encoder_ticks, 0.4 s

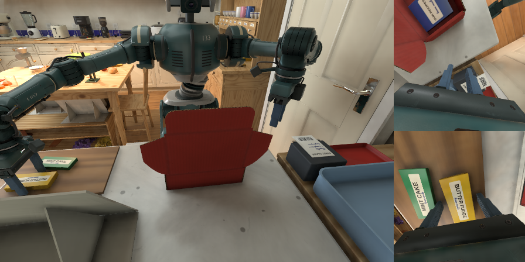R joints 75 53 -75 47 -98 86 -98, 539 -521 24, 0 0 -100, 100 1 0, 80. L joints 94 36 -81 79 -89 103 -90, 535 209 181, -2 1 -100, -72 69 2, 30. Torso joints 381. Base. Camera 981 -83 448, -83 10 -54, 12 99 1
2898,2654,1192,2584,932,3023,938,80,3115,2457,1131,2949,1038,3219,1021,30,381,0,0,2048

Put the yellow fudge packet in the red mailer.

2897,2654,1192,2583,933,3020,937,50,3115,2457,1131,2949,1038,3219,1021,30,381,0,0,2048
